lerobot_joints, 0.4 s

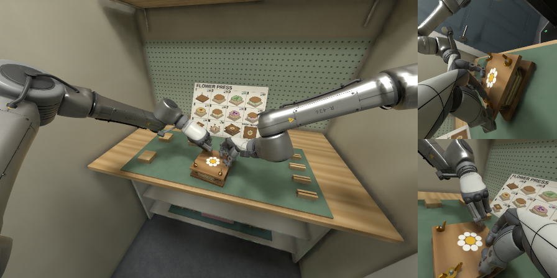R joints 112 61 -111 122 -144 27 -66, 571 -50 66, 10 43 -90, 92 32 25, 4, tips 17 36 122, 19 65 124, 7 47 80, -11 43 71. L joints 104 49 -121 87 3 46 39, 636 19 68, 31 -38 -87, 65 75 -10, 4, tips 18 -39 121, 20 -69 127, 7 -49 68, -11 -46 60. Torso joints 517. Base. Head 1 34. Camera 139 1 456, 83 1 -56, 1 -100 0
{"right_j1.pos": 112.4, "right_j2.pos": 60.8, "right_j3.pos": -111.3, "right_j4.pos": 121.9, "right_j5.pos": -144.5, "right_j6.pos": 27.3, "right_j7.pos": -65.9, "right_grip.pos": 4, "right_thumb_x.pos": 17.3, "right_thumb_y.pos": 35.8, "right_thumb_z.pos": 121.7, "right_index_x.pos": 18.6, "right_index_y.pos": 65.2, "right_index_z.pos": 124.1, "right_middle_x.pos": 6.9, "right_middle_y.pos": 46.8, "right_middle_z.pos": 80.3, "right_ring_x.pos": -10.8, "right_ring_y.pos": 43.1, "right_ring_z.pos": 71.0, "left_j1.pos": 104.0, "left_j2.pos": 49.2, "left_j3.pos": -120.7, "left_j4.pos": 87.4, "left_j5.pos": 3.4, "left_j6.pos": 45.7, "left_j7.pos": 38.8, "left_grip.pos": 4, "left_thumb_x.pos": 17.8, "left_thumb_y.pos": -38.7, "left_thumb_z.pos": 120.9, "left_index_x.pos": 19.6, "left_index_y.pos": -69.2, "left_index_z.pos": 126.6, "left_middle_x.pos": 7.0, "left_middle_y.pos": -48.5, "left_middle_z.pos": 68.0, "left_ring_x.pos": -10.7, "left_ring_y.pos": -46.5, "left_ring_z.pos": 60.1, "t1.pos": 517.0, "forward.pos": 0.0, "left.pos": 0.0, "turn_left.pos": 0.0, "pan.pos": 0.7, "tilt.pos": 33.9}

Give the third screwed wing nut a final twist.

{"right_j1.pos": 112.8, "right_j2.pos": 61.5, "right_j3.pos": -110.8, "right_j4.pos": 122.7, "right_j5.pos": -144.2, "right_j6.pos": 27.8, "right_j7.pos": -66.0, "right_grip.pos": 32, "right_thumb_x.pos": 13.2, "right_thumb_y.pos": 10.8, "right_thumb_z.pos": 124.2, "right_index_x.pos": 17.0, "right_index_y.pos": 79.7, "right_index_z.pos": 123.5, "right_middle_x.pos": 6.8, "right_middle_y.pos": 46.9, "right_middle_z.pos": 80.5, "right_ring_x.pos": -10.9, "right_ring_y.pos": 43.1, "right_ring_z.pos": 71.1, "left_j1.pos": 106.2, "left_j2.pos": 52.5, "left_j3.pos": -121.0, "left_j4.pos": 95.6, "left_j5.pos": 3.7, "left_j6.pos": 32.6, "left_j7.pos": 45.0, "left_grip.pos": 25, "left_thumb_x.pos": 14.8, "left_thumb_y.pos": -18.6, "left_thumb_z.pos": 121.8, "left_index_x.pos": 16.4, "left_index_y.pos": -82.2, "left_index_z.pos": 122.8, "left_middle_x.pos": 7.0, "left_middle_y.pos": -48.2, "left_middle_z.pos": 76.5, "left_ring_x.pos": -10.6, "left_ring_y.pos": -44.9, "left_ring_z.pos": 67.6, "t1.pos": 516.4, "forward.pos": -0.1, "left.pos": 0.1, "turn_left.pos": 0.0, "pan.pos": 0.7, "tilt.pos": 33.9}
